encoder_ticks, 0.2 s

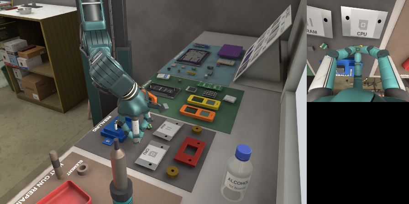R joints -18 19 82 39 -111 79, 432 184 51, 3 1 -100, 65 -76 2, 12, tips 0 -17 153, 16 9 153, -7 4 152. Torso joints 835. Base. Camera 982 251 518, -85 -2 -53, -2 100 0
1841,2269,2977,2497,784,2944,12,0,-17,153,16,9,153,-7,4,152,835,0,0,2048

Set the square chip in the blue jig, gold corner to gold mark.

1828,2252,3045,2467,763,2904,0,0,-14,152,13,8,151,-6,3,151,835,0,0,2048
